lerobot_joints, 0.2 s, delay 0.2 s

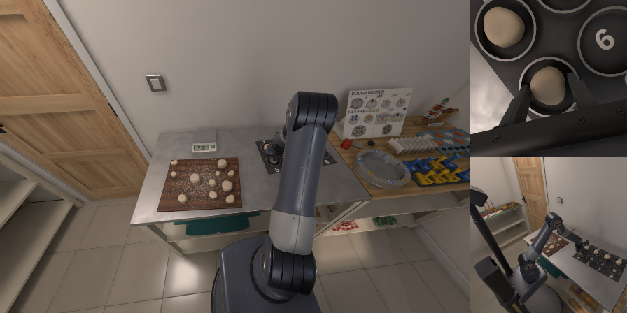R joints 20 49 88 -1 24 1, 562 -185 22, 30 -12 -95, -34 -94 1, 57. Torso joints 543. Base. Head -10 48. Camera 19 139 707, 66 -12 -74, -18 -98 0
{"j1.pos": 20.1, "j2.pos": 48.9, "j3.pos": 87.8, "j4.pos": -0.8, "j5.pos": 24.5, "j6.pos": 0.6, "grip.pos": 52, "t1.pos": 542.7, "forward.pos": 0.0, "left.pos": 0.0, "turn_left.pos": 0.0, "pan.pos": -10.1, "tilt.pos": 48.1}

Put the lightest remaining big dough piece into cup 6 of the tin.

{"j1.pos": 19.7, "j2.pos": 46.2, "j3.pos": 88.0, "j4.pos": -1.0, "j5.pos": 27.1, "j6.pos": 1.1, "grip.pos": 52, "t1.pos": 542.8, "forward.pos": 0.0, "left.pos": 0.0, "turn_left.pos": 0.0, "pan.pos": -10.1, "tilt.pos": 48.1}
